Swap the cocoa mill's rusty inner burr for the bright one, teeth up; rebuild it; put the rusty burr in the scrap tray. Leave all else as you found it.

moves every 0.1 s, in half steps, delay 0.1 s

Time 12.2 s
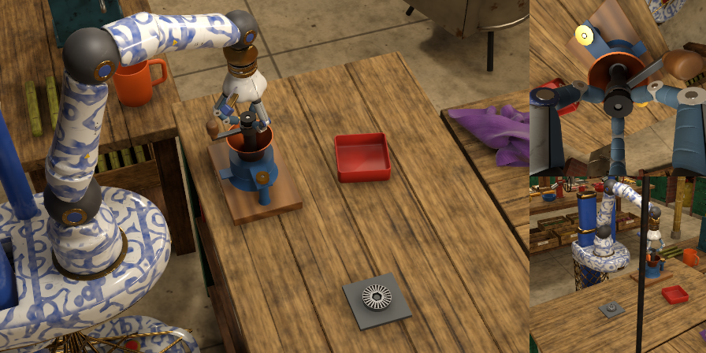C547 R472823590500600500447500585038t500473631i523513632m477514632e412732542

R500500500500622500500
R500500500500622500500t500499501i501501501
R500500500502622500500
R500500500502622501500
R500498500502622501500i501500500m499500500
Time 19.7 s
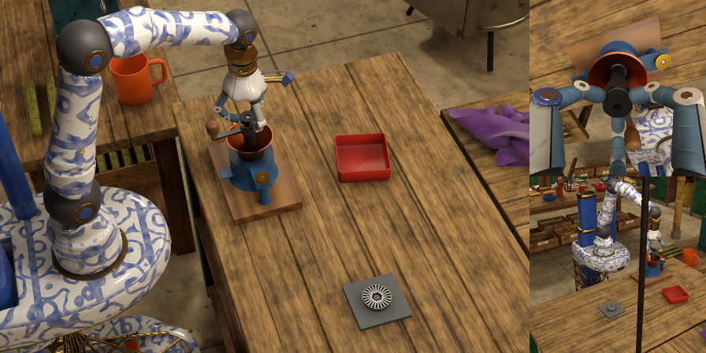C547 R472822590500600500455500411031t500475632i520512632m480512632e408732548

R500498500498376499500i490493493m511496494
R500498500498376500500
R500498500498378500500
R500498500500378500500
R500498500500378498500
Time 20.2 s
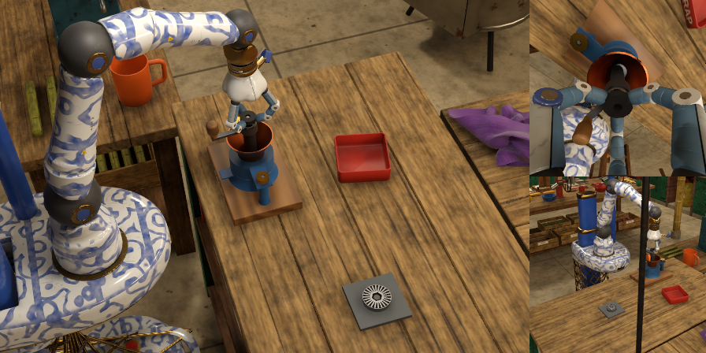C547 R472823590500600500559500419029t500477631i519511632m480510631e409732547

R500498500500378498500
R500498500498376499500
R500498500498376500500
R500498500498378500500
R500498500500378500500
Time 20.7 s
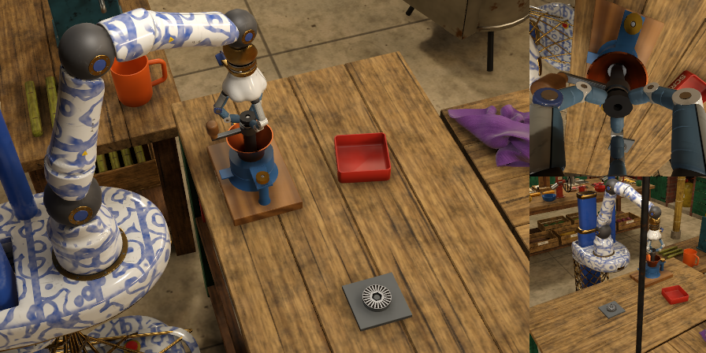C547 R472822590500600500598500518029t500477631i519511632m480510631e410732545

R500498498500378498500
R500498498500378498500
R500498500498376499500
R500498500498376499500
R500498498498378500500
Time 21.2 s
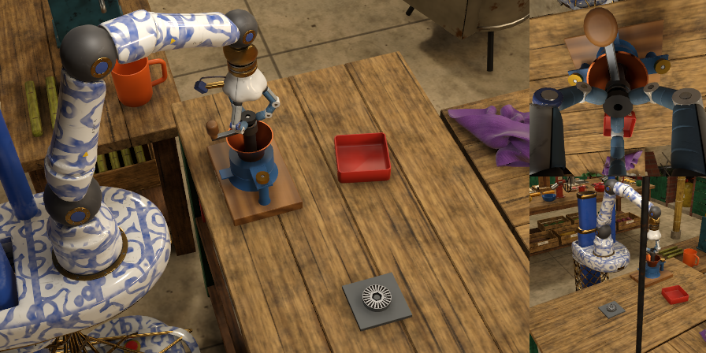C547 R472822590500600500527500596029t500477631i519511632m480511631e411732544

R500498498498378500500
R500498498500378498500
R500498498500378498500
R500498498500378500500t500504498i493494496m508498496
R500498498498378500500t500501499i498499499m502499499
